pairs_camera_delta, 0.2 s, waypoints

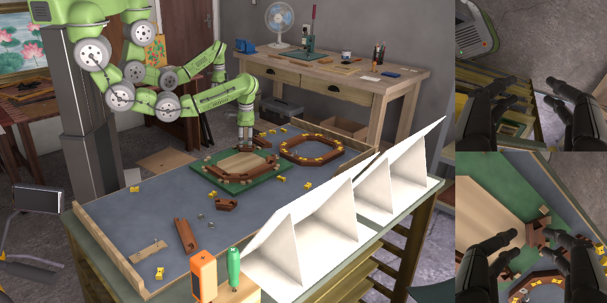R 75 -41 1538, 2 84 54, 8 -54 84, 39, tips 18 -30 146, 18 26 145, -18 25 145, -18 -28 145. L -36 -290 1961, 5 85 52, 49 -47 73, 47, tips 18 32 147, 18 -31 147, -18 -31 147, -18 31 147. Base. Camera 1633, -2 -89 -46

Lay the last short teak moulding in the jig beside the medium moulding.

R: position x=-20 y=+42 z=-80 rotation rx=+0.1 ry=-0.3 rz=-0.1 grip=+12 thumb thumb_x=+0 thumb_y=-4 thumb_z=+2 index index_x=+0 index_y=+8 index_z=+2 middle middle_x=+0 middle_y=+9 middle_z=+2 ring ring_x=+0 ring_y=-6 ring_z=+2 | L: position x=+50 y=+50 z=-98 rotation rx=-0.9 ry=+6.5 rz=+4.5 grip=+1 thumb thumb_x=+0 thumb_y=+0 thumb_z=+0 index index_x=+0 index_y=+0 index_z=+0 middle middle_x=+0 middle_y=+0 middle_z=+0 ring ring_x=+0 ring_y=+0 ring_z=+0 | base forward=+0 left=+0 turn_left=+0.0
